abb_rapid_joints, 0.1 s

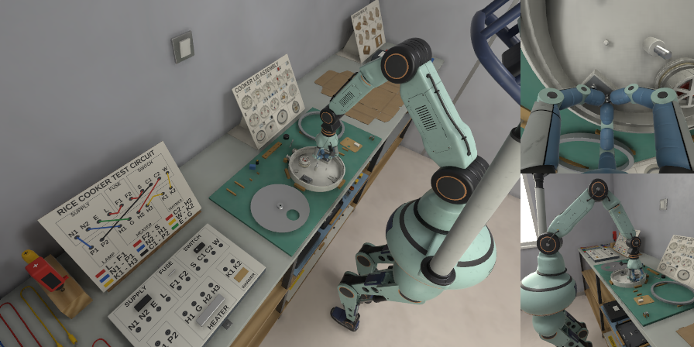R joints 11 36 110 -8 26 -18, 442 -116 32, 0 -9 -100, 97 24 -2, 10, tips 0 -12 132, 12 6 133, -11 6 133. Torso joints 283. Base. Camera 99 831 967, 39 -54 -74, -79 -62 4
MoveAbsJ [11.4,36.3,109.6,-7.8,26.2,-18.1], vmax, fine, tool0;
g_MoveTo 9.7;
Set_thumb [0.0,-12.3,131.8];
Set_index [11.7,6.4,132.5];
Set_middle [-11.4,6.2,132.8];
Set_torso [282.8];
Set_base [0.0,0.0,0.0];

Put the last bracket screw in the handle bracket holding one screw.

MoveAbsJ [11.4,36.3,109.6,-7.8,26.1,-18.1], vmax, fine, tool0;
g_MoveTo 11.4;
Set_thumb [0.0,-13.7,132.3];
Set_index [12.3,6.5,132.5];
Set_middle [-12.0,6.4,132.9];
Set_base [-0.1,-0.1,0.0];
